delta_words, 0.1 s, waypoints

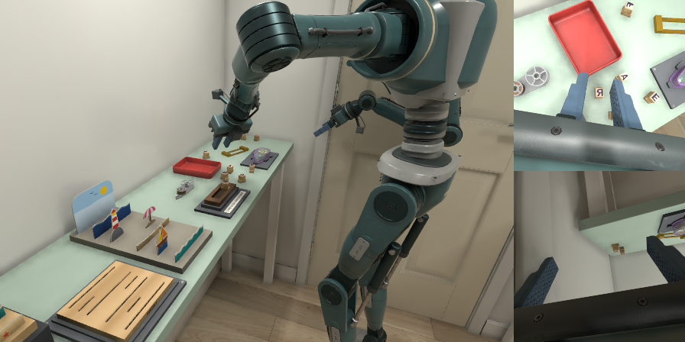R 284 338 1200, -64 67 37, -46 4 -88, 110. L -93 311 880, -34 80 50, 83 -1 56, 29. Base. Camera 438, 2 41 91, 100 -5 0

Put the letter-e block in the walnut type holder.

R right 0 L right 6 away 12 ccw 7
